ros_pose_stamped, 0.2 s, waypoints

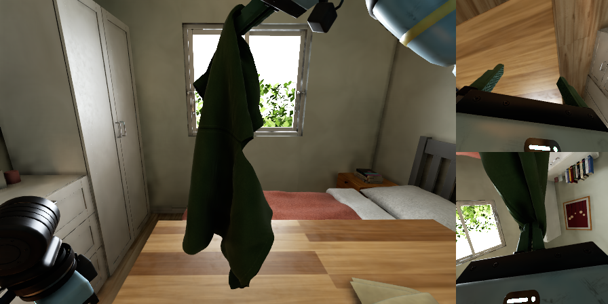R 614 -25 677, 68 65 -35, -70 71 -2, 4. L 455 243 183, 15 -9 -98, 50 87 0, 110. Base. Head 0 15. Camera 211 0 549, 97 0 -26, 0 -100 0
right_pose: {position: {x: 0.6138, y: -0.0253, z: 0.6770}, orientation: {x: -0.316, y: 0.758, z: 0.206, w: 0.532}}
right_gripper: {position: 0.0041}
left_pose: {position: {x: 0.4547, y: 0.2425, z: 0.1828}, orientation: {x: 0.257, y: 0.962, z: -0.025, w: 0.086}}
left_gripper: {position: 0.1100}
base: {forward: 0.0000, left: 0.0000, turn_left: 0.000}
head: {pan: -0.001, tilt: 0.264}

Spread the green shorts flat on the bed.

right_pose: {position: {x: 0.6135, y: -0.0254, z: 0.6776}, orientation: {x: -0.315, y: 0.757, z: 0.207, w: 0.533}}
right_gripper: {position: 0.0023}
left_pose: {position: {x: 0.4546, y: 0.2426, z: 0.1829}, orientation: {x: 0.257, y: 0.962, z: -0.025, w: 0.086}}
base: {forward: 0.0000, left: 0.0001, turn_left: 0.000}
